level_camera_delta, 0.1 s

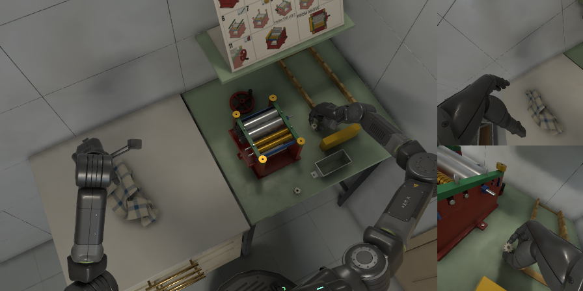R 317 1302 671, -21 97 -14, -54 0 84, 8, tips 15 31 124, 15 63 125, 7 44 64, -10 42 57, -22 41 52. L -330 942 382, 0 100 0, 56 0 -83, 96, tips 15 12 123, 21 -106 124, 4 -106 125, -13 -107 122, -28 -104 102. Base. Camera 1329, -3 91 42, 100 3 0

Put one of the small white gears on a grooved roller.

R500498500500500500492t502523492i504477491m500501499r499501499l500500500 L500500500500500500500t500500500 B500500500
